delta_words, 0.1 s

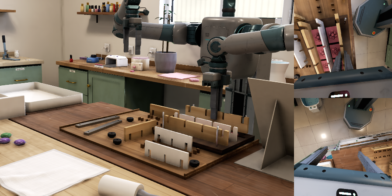R -74 151 1836, 0 100 0, 46 0 -89, 128. L 267 342 1312, 1 100 -1, 68 0 73, 10. Base. Camera 425, 1 21 98, 100 -3 0

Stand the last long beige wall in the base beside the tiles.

R right 0 tipaway 0 L right 1 down 4 tipaway 0 close 10 B500500500
